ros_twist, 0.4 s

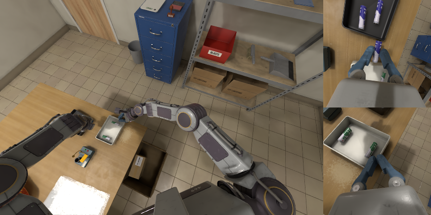R 479 144 40, 17 78 -60, 98 -5 21, 0. L 500 308 69, 33 19 -92, 71 -69 11, 12. Base. Camera 215 -19 674, 36 -13 -92, -34 -94 0

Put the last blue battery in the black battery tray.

right_twist: {linear: {x: 0.000, y: 0.000, z: 0.000}, angular: {x: 0.00, y: 0.00, z: 0.00}}
right_gripper: {position: 0.000}
left_twist: {linear: {x: 0.109, y: 0.191, z: -0.009}, angular: {x: 0.00, y: 0.00, z: 0.00}}
left_gripper: {position: 0.000}
cmd_vel: {linear: {x: 0.000, y: 0.000}, angular: {z: 0.000}}
